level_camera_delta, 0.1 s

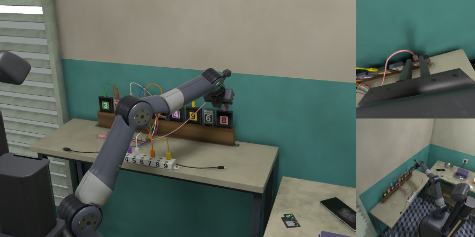R 170 609 1598, 26 70 66, 93 0 -37, 20. Base. Camera 1639, -1 38 92, 100 2 0

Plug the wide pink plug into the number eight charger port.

R488473483496504503525
